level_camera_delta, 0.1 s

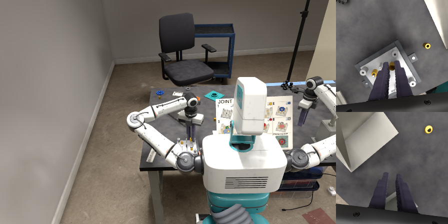R 713 887 1088, 0 100 0, 74 0 68, 18. L 77 921 1040, 0 100 0, 92 0 -40, 13. Base. Camera 990, -3 57 82, 100 6 0

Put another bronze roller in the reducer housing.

R500500500 L500514500500500500488 B500500500
